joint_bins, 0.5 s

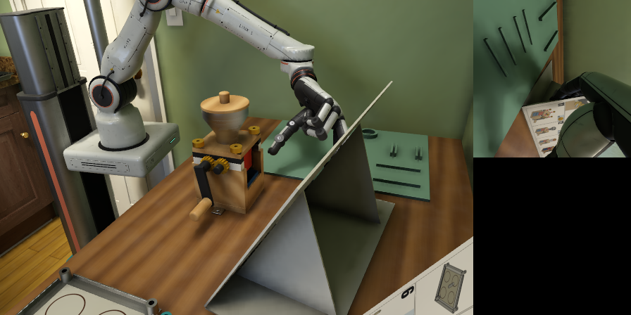R joints 0 31 91 -92 70 22, 688 -228 75, -33 -75 -57, 93 -36 -6, 123, tips 22 -6 177, 33 138 178, 9 139 178, -14 57 94, -31 55 85. Torso joints 409. Base. Camera 763 -972 463, -26 85 -46, 96 27 -6

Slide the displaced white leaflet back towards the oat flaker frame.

126 114 150 125 127 138 230 128 128 128 128 128 128 128 128 128 128 128 128 128 128 128 128 128 128 128
